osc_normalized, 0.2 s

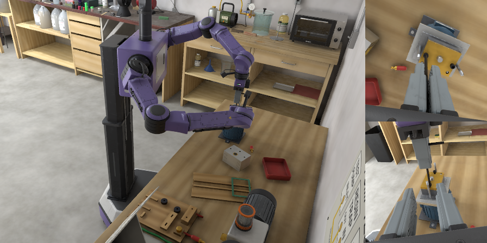R 541 -179 267, -4 95 -31, 100 4 0, 29. L 536 -39 237, -1 0 -100, 10 99 0, 8. Base. Camera 451 -1417 934, -11 84 -53, 98 17 6

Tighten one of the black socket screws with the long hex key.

[0.000, 0.000, 0.000, 0.000, 0.000, 0.000, 0.37, 0.005, -0.002, 0.045, -0.007, 0.004, 0.299, 1.00, 0.000, 0.000, 0.000]
